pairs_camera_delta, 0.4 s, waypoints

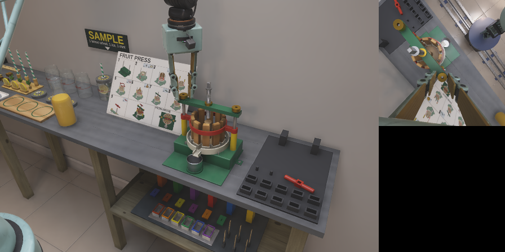R -21 -125 1075, 1 83 56, -97 15 -20, 39. Camera 737, -2 -83 -56

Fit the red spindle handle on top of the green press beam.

position x=+6 y=-34 z=-49 rotation rx=+0.0 ry=-0.7 rz=-0.6 grip=-5
